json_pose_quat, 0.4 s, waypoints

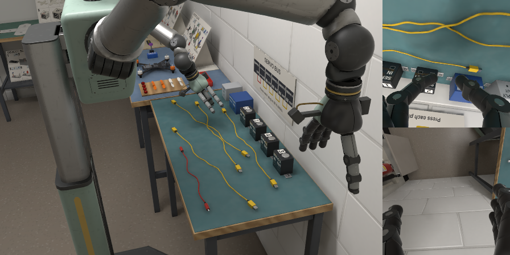R 459 -614 432, 0 0 -100, 0 100 0, 126, tips 0 -75 145, 23 74 147, 0 74 147, -23 74 147. L 466 346 119, 46 1 -89, -11 99 -4, 25, tips 0 22 145, 23 -102 129, 0 -20 147, -23 -99 132. Base. Camera 72 -1166 888, 17 85 -50, 97 -23 -6
{"right": {"position": [0.459, -0.614, 0.432], "rotation": [0.002, 0.000, -1.000, -0.001], "gripper": 0.126, "thumb": [0.000, -0.075, 0.145], "index": [0.023, 0.074, 0.147], "middle": [0.000, 0.074, 0.147], "ring": [-0.023, 0.074, 0.147]}, "left": {"position": [0.466, 0.346, 0.119], "rotation": [0.238, -0.057, 0.969, -0.006], "gripper": 0.025, "thumb": [0.000, 0.022, 0.145], "index": [0.023, -0.102, 0.129], "middle": [0.000, -0.020, 0.147], "ring": [-0.023, -0.099, 0.132]}, "base": [0.000, 0.000, 0.000]}

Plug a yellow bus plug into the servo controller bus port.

{"right": {"position": [0.457, -0.613, 0.433], "rotation": [0.001, 0.000, -1.000, 0.000]}, "left": {"position": [0.477, 0.357, 0.112], "rotation": [0.257, -0.053, 0.965, -0.011], "gripper": 0.023, "thumb": [0.000, 0.020, 0.145], "middle": [0.000, -0.018, 0.147], "ring": [-0.023, -0.103, 0.129]}}
